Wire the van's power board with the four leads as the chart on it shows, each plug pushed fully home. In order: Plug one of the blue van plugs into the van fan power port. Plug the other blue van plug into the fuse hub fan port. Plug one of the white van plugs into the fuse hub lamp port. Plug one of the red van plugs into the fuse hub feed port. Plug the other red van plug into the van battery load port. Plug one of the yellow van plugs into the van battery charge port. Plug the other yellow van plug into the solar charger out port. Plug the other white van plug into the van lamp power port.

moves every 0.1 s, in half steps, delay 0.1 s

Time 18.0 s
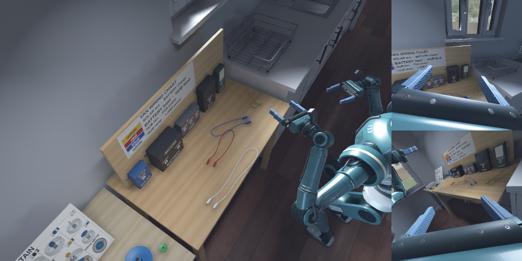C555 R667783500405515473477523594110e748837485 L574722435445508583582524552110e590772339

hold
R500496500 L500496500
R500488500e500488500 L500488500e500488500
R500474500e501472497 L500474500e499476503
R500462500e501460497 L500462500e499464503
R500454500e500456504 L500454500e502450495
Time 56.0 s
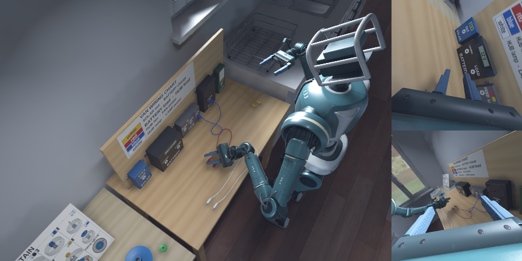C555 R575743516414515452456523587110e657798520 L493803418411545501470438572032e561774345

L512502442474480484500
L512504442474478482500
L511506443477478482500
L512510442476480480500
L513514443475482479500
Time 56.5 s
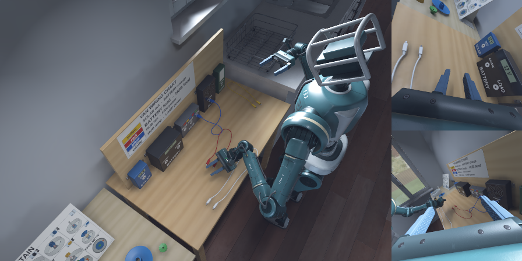C555 R575743516414515452456523587110e657798520 L496804402421555472447462576032e559773345

L513522443478482479500
L513530443479482478500
L515536442478482476500
L514536448479482478500
L509524469487488485500
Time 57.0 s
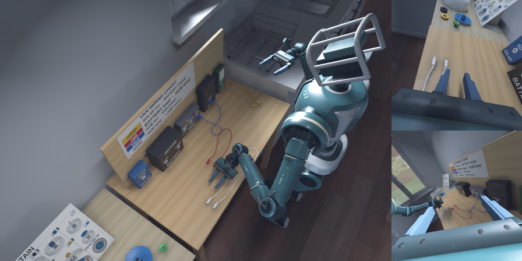C555 R575743516414515452456523587110e657798520 L500811387440561448430491571032e558772344

L505508489495496494500
hold
L500500500
hold
hold
L487510482500498500497
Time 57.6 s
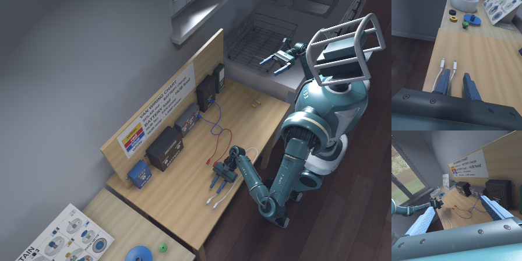C555 R575743516414515452456523587110e657798520 L501814382447561442426500568032e558773345

L474520464500496500500
L468524456502494499500
L472524461502494499500
L481522474
L490522490
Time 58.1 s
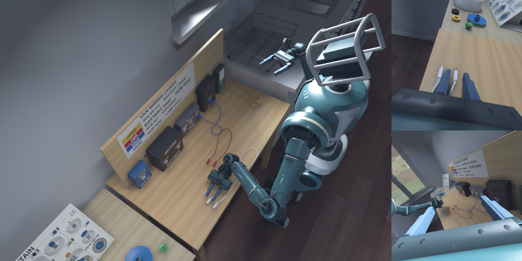C555 R575743516414515452456523587110e657798520 L495819374449562440423500564029e559770343

L494520495500500500497
L496520495500500500497
L498516497
L500512500
L500510500
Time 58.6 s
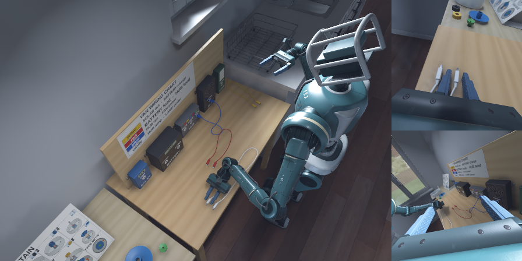C555 R575743516414515452456523587110e657798520 L493824372449562440423500564026e559771343

L500510500
hold
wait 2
L500506500
L500510500
hold
